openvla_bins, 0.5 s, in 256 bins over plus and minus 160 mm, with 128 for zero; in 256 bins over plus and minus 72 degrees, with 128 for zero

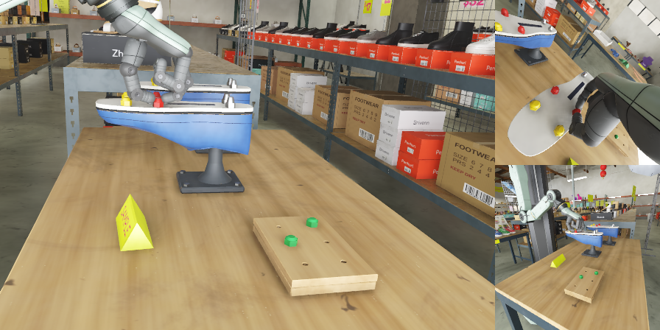R -152 -103 782, -6 96 28, 89 -7 45, 2, tips 22 40 128, 26 71 130, 8 53 77, -13 51 68. Base. Camera 297, 6 -96 -29

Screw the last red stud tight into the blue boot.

129 127 130 132 61 108 17 128 126 128 127 132 128 128 127 133 128 127 132 128 128 128
